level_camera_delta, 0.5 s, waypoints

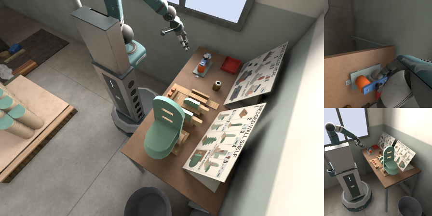R 150 705 839, 48 63 -61, 29 54 79, 46, tips 15 4 124, 15 85 126, 6 43 74. Base. Camera 900, -1 87 49, 100 2 0

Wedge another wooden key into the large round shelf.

R476511446515540499475t500519500i500486500m500500500 B500500500
